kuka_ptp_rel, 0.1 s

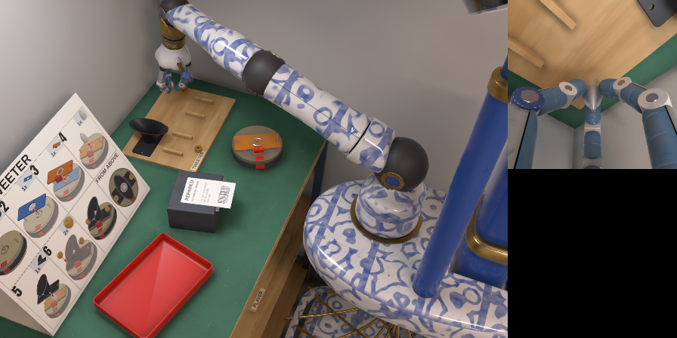R joints 4 69 -48 37 48 77 -49, 707 -198 897, 14 -2 -99, 94 31 13, 16, tips 0 -16 147, 13 8 147, -14 8 146. Torso joints 493. Base. Camera 27 888 1946, 25 -63 -74, -92 -39 1

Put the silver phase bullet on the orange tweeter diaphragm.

PTP_REL {A1 -3.31, A2 -3.47, A3 -2.00, A4 8.20, A5 0.90, A6 -1.55, A7 -10.53}
GRIP(1.2)
